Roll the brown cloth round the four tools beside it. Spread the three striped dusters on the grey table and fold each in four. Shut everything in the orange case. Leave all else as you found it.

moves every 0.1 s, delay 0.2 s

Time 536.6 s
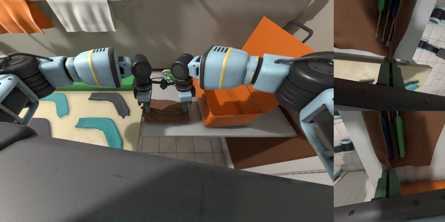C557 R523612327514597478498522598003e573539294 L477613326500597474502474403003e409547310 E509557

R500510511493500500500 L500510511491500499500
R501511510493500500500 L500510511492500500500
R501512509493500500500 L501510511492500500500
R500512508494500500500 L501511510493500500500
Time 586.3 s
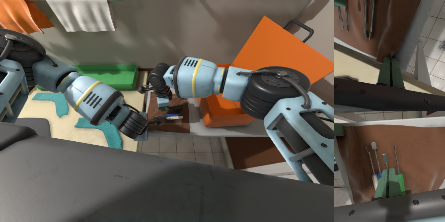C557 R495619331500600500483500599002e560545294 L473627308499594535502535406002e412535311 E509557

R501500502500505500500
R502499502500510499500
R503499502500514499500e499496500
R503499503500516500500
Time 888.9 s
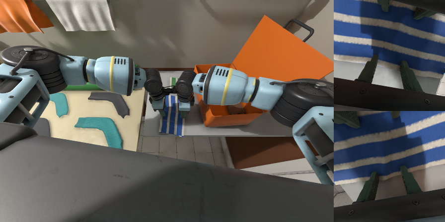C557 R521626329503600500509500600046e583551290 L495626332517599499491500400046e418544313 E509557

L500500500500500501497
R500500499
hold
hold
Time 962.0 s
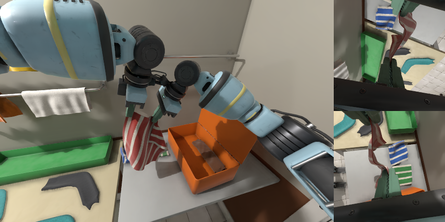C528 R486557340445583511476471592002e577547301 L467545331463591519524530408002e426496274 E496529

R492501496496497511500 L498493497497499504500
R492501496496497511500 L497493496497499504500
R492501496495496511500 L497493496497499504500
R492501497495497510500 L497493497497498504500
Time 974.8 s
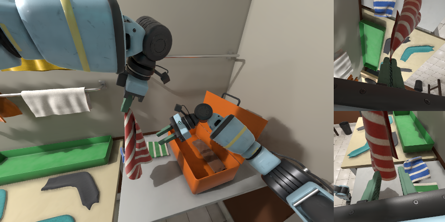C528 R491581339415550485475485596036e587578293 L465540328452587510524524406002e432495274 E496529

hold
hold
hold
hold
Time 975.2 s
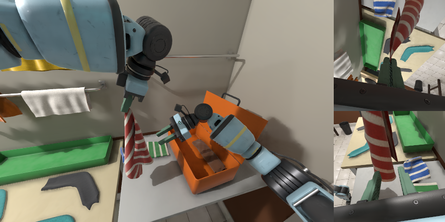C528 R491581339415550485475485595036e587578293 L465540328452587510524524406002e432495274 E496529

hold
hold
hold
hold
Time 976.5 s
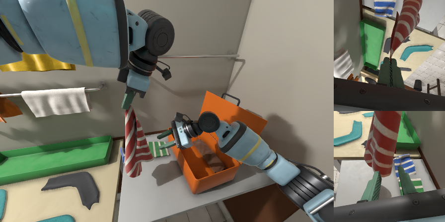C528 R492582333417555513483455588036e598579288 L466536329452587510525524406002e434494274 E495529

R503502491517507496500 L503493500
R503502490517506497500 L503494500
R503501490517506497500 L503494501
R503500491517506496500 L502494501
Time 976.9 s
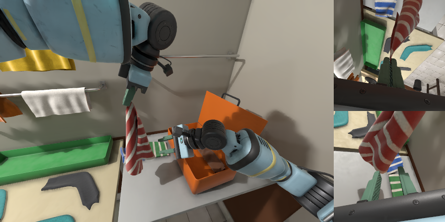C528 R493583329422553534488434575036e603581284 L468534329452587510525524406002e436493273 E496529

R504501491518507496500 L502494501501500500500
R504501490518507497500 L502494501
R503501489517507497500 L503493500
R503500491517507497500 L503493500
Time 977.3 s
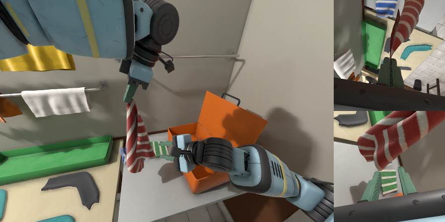C528 R495584324429545554491418556036e605586281 L469531329452587511525525406002e438493273 E496529

R502500491517507498497 L503494501
R500501493516508500500 L504495501
R497501496515509503500 L505496501
R496502498515510506500 L505496501
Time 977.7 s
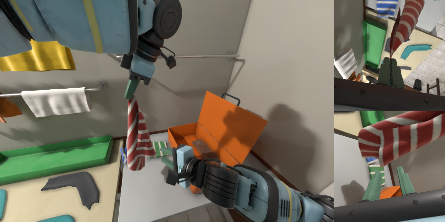C528 R495584320436531571494407535033e602594276 L470528329452587511525525406002e440493273 E496529

R495503499514510508500 L505496502
R494504500514510508500 L505496502
R494504500514510508500 L506497501
R495503499514510508500 L506497501
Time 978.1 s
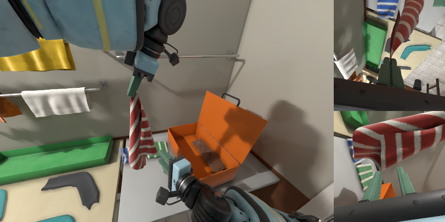C528 R493585320445509583508401515033e594607267 L472526330452587511525525406002e443493273 E495529

R495503498514510508497 L505497501
R495503498515510508500 L505496502
R495502498515510508500 L506496502
R495502497514510508500 L506497502e511499497
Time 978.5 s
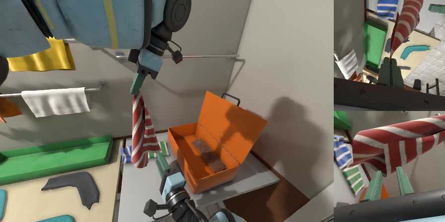C528 R491586319458485590521402493030e585618257 L475525331452587511525525406002e447494273 E495529

R495502497514510509500 L506497501e511498496
R495502496515510509500 L506496501e510499497
R495503496514510508500 L505496501e509499498
R495503496513510508500 L505497502e510500498
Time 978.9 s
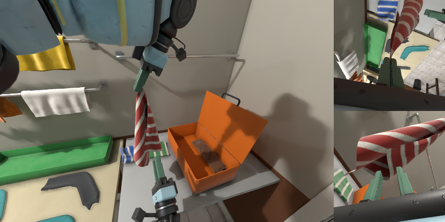C528 R488587318475462589530410470030e575623251 L477523331452587511525525406002e451493272 E495529

R496502496512509507500 L505497502e509501498
R497501497510506505500 L504498501e507501499
R498501498506504504500 L502498501e505500499
R499501499503502502500
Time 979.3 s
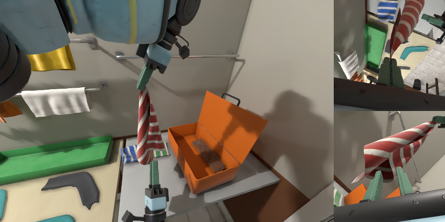C528 R487589317491445583534420451030e565624251 L479522332452587511525525406002e455493271 E496529

hold
hold
hold
hold
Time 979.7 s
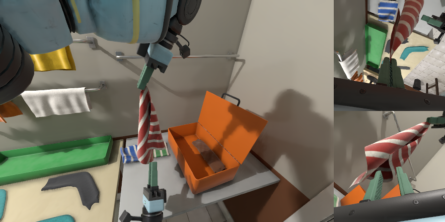C528 R486589317493443582535422448030e564623252 L479522332452587511525525406002e456494271 E496529

hold
hold
hold
hold
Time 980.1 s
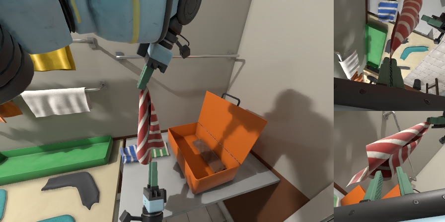C528 R486589317493443582535422448030e564623252 L479522332452587511525525406002e456493271 E496529

hold
hold
hold
hold
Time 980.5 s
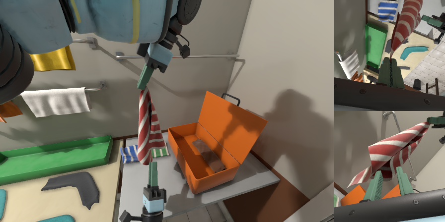C528 R486589317493443582535422448030e564623252 L479522332452587511525525406002e456493271 E496529

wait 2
R500498502500500500497
R500497505
R500496508
R500495511
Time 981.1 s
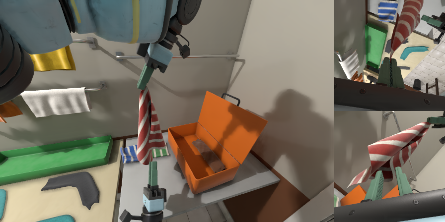C528 R486588318493443582535422448027e564623252 L479522332452587511525525406002e456493271 E496529

R500494512
R500494511
R499494510499500500497
R499494509
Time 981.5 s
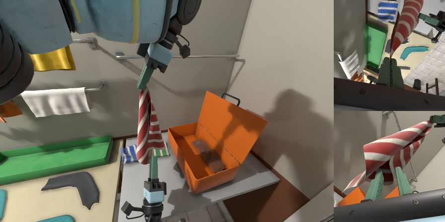C528 R486586323493443582535422448027e563622255 L479522332452587511525525406002e456493271 E496529

R500493507
R500493504
R499492502
R499492502
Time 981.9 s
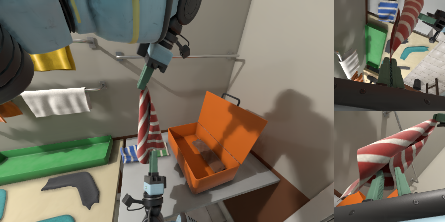C528 R486583326493443582535422449024e562621256 L479522332452587511525525406002e456493271 E496529

R500492502
R500492502
R500493501
R500495501
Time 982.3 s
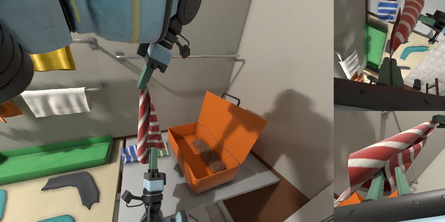C528 R486580326493443582535422449024e562621257 L479522332452587511525525406002e456494271 E496529

hold
hold
hold
hold
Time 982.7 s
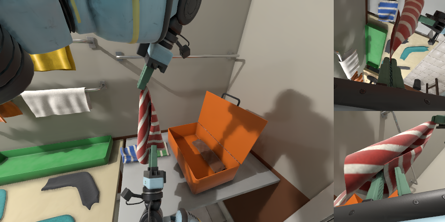C528 R486578327493443582535422449024e561621258 L479522332452587511525525406002e456494271 E496529

hold
hold
hold
hold
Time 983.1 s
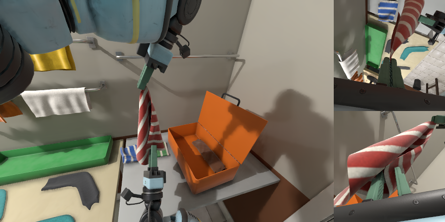C528 R486578327493443582535422449024e561621258 L479522332452587511525525406002e456494271 E496529

hold
hold
hold
hold
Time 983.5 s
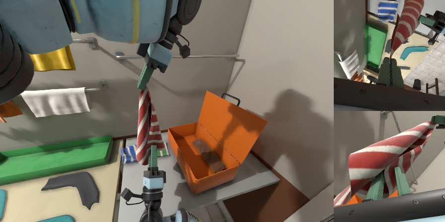C528 R486578327493443582535422449024e561621258 L479522332452587511525525406002e456493271 E496529

R498499499500501499497
R497498499500501499494
R497498498
R497499498500500500497
R497499498
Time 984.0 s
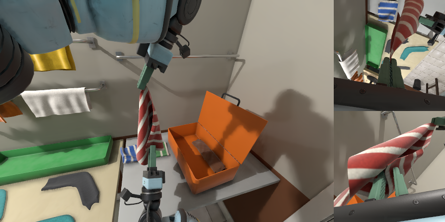C528 R485578326494443582534421448018e560621258 L479522332452587511525525406002e456493271 E496529

R497499499501500500500
hold
hold
hold
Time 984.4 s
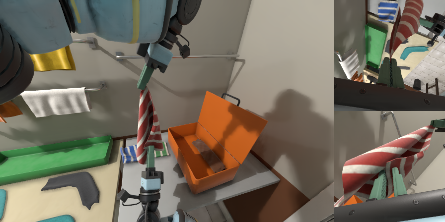C528 R484577326494443582534422448015e559620258 L479522332452587511525525406002e456493271 E495529

R500500500500500500493
R500500500500500500493
hold
R500500500500500500495
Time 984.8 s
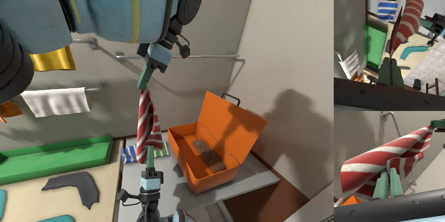C528 R484577326494443582534422448005e559620258 L479522332452587511525525406002e456494271 E495529

hold
hold
hold
hold
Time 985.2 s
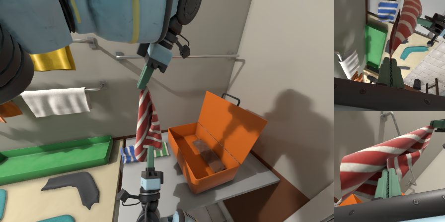C528 R484577326494443582534422448002e559620258 L479522332452587511525525406002e456494271 E496529

hold
hold
hold
hold
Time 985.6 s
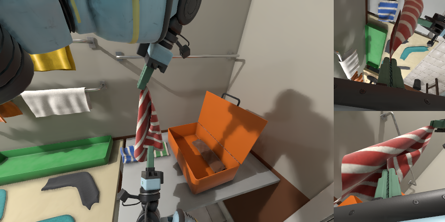C528 R484577326494443582534422448002e559620258 L479522332452587511525525406002e456493271 E496529

hold
hold
hold
hold
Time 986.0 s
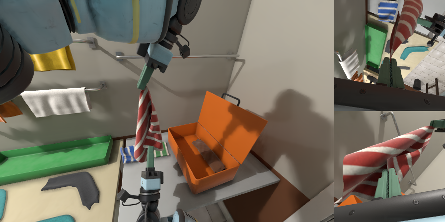C528 R484577326494443582534422448002e559620258 L479522332452587511525525406002e456493271 E496529

hold
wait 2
R502499501497499498500 L499502499500500499500
R504498502495498496500 L497503499501500498500
R507497502492496493500 L494505499502501497500
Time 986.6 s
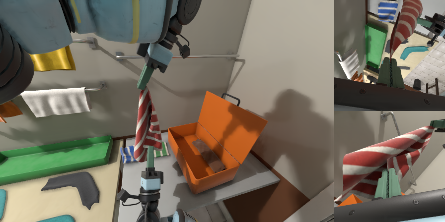C528 R484577326493443582533421448002e560621257 L479522332452587511525525406002e455493271 E496529

R510497503489495490500e523501498 L491507499502501496500
R512496503487494489500e525500499 L490508498502502495500
R511495503487494489500e523498501 L491508498502502495500
R511495502487494489500e522496505 L491509498503501495500
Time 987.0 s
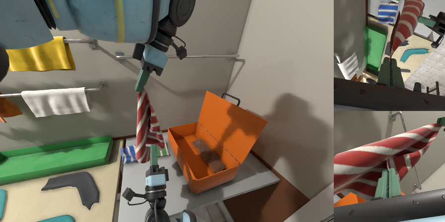C528 R487576327482456588526412461002e569621256 L477525332457589514525526407002e446491271 E496529

R511495502487494488500 L490509499503501495500
R511496502487494488500 L490509499502502495500
R511495502487493489500 L490508498502502494500
R509496504486492492500 L489510498503502494500
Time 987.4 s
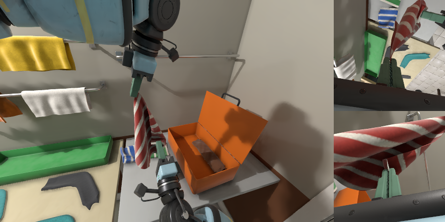C528 R492573327468477592513403480002e578618260 L472528331464591518525528407002e435489269 E495529

R506496506485492494500 L489511499503502495500
R504496508484492496500e515476525 L487512499502502494500
R502496509484491498500 L486513500502502494500e470509501
R502496510484491499500 L486514500503502494500e469512501
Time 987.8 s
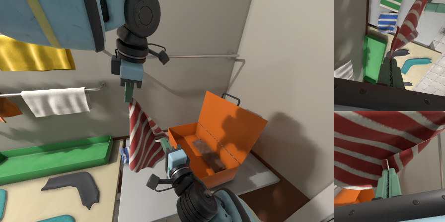C528 R496571329456500590502400501002e585609270 L468533330472593523524530408002e423490268 E496529

R502497509484491499500 L486515500502502494500e470515502
R502495508484490499500 L486513500502502494500e470517502
R502495508484490498500 L486513500503502494500e471516499
R502496508484491498500 L486513500503502494500
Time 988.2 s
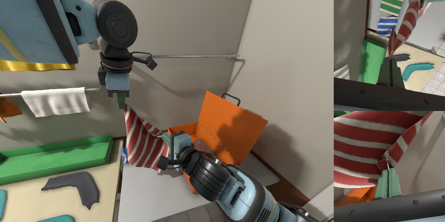C528 R497570333445521581498403524002e591599278 L462539330481594527524531408002e409496269 E496529

R502496508483491499500 L486513500502502494500e473517497
R502495507483490500500 L487513500502502494500e473521499
R502496507484490499500 L487514501502502494500
R501497508484492500500 L487513502502502495500
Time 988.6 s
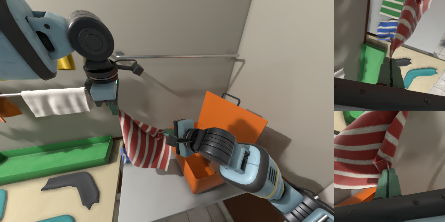C528 R498568337436540565491411546002e593589284 L456545330491594531524533409002e398503268 E495529

R500498508483493502500 L489512503502502495500
R499499508483493503500 L490511503502502495500
R498500509483493504500 L490511504502502495500
R497501509483494504500 L491510505501502495500
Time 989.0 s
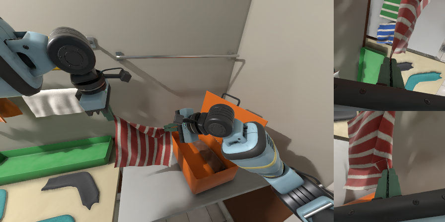C528 R498567341429553546485425564002e592583289 L451551331499594535524534409002e390509266 E496529

R497500509483494504500 L491511505501502495500
R498499509483494504500 L491511505501501495500
R498499509483494504500 L491511505501501495500
R498500508484494503500 L491510505502502496500
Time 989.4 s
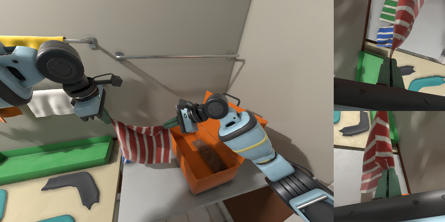C528 R498567345422558524482442580002e587579292 L447555333507593537524534409002e384515264 E496529

R498500508485494503500 L491510504502502496500
R499499506488496503500 L493508503501501497500
R499499503492497502500 L496505502500501498500
R500499501
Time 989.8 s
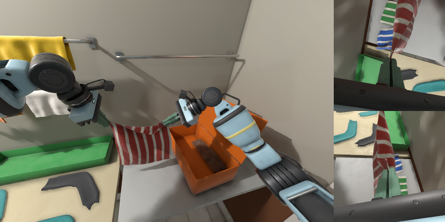C528 R497566349418558504477461589002e581576295 L443560334514591538524534409002e380519261 E495529

R500500501499500500500
hold
R500500500
hold
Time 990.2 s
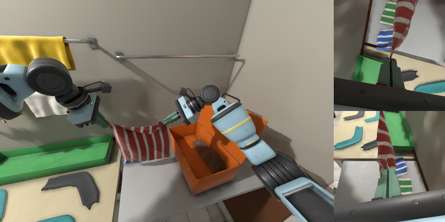C528 R497566350418557500476466591002e580575296 L442561335515591538524534409002e379520261 E495529

hold
hold
hold
hold
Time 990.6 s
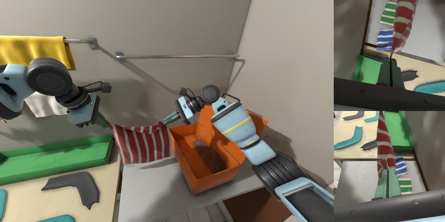C528 R497566350418557500476466591002e580575296 L442561335515591538524534409002e379520261 E496529

hold
hold
hold
hold
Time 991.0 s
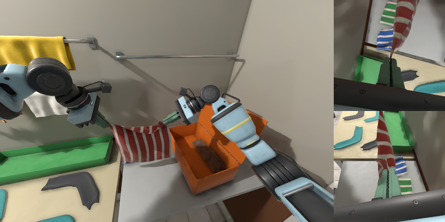C528 R497566350418557500476466591002e580575296 L442561335515591538524534409002e379520261 E496529

hold
hold
hold
hold
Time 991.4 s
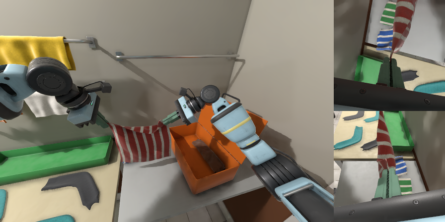C528 R497566350418557500476466591002e580575296 L442561335515591538524534409002e379520261 E496529

hold
hold
hold
hold
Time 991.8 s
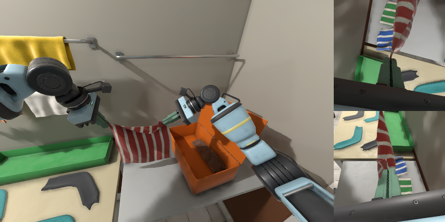C528 R497566350418557500476466591002e580575296 L442561335515591538524534409002e379520261 E496529

hold
hold
hold
hold
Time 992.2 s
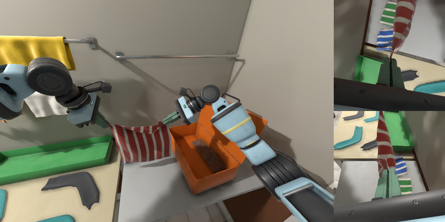C528 R497566350418557500476466591002e580575296 L442561335515591538524534409002e379520261 E496529

hold
hold
hold
hold
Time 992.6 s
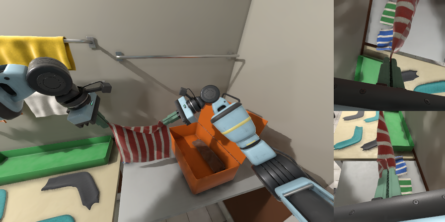C528 R497566350418557500476466591002e580575296 L442561335515591538524534409002e379520261 E496529

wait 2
E501503
E510521
E524551
E539581
